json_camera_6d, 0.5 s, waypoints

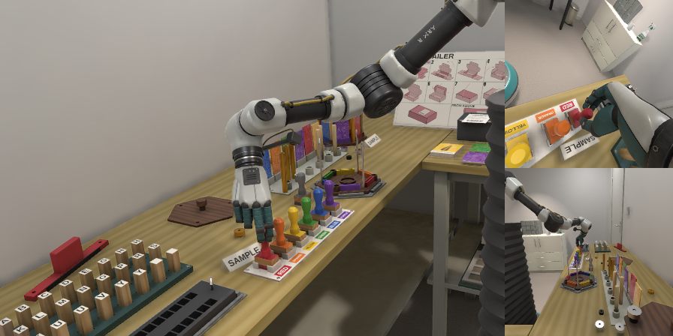R 24 133 1056, 10 94 32, 4 32 -95, 17, tips 15 30 124, 23 62 125, 6 62 125, -10 40 65, -21 39 59. Base. Camera 546, -10 -94 -32
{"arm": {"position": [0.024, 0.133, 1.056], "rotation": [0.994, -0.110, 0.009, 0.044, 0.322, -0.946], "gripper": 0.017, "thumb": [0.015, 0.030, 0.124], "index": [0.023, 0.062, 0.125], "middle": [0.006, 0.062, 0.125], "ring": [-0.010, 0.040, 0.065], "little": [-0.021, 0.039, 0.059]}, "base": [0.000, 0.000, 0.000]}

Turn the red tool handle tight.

{"arm": {"position": [0.025, 0.137, 1.057], "rotation": [0.735, 0.144, -0.663, -0.670, 0.304, -0.677], "gripper": 0.000, "thumb": [0.018, 0.055, 0.115], "index": [0.022, 0.050, 0.121], "middle": [0.006, 0.050, 0.120], "ring": [-0.010, 0.040, 0.060], "little": [-0.020, 0.040, 0.054]}, "base": [0.000, 0.000, 0.000]}
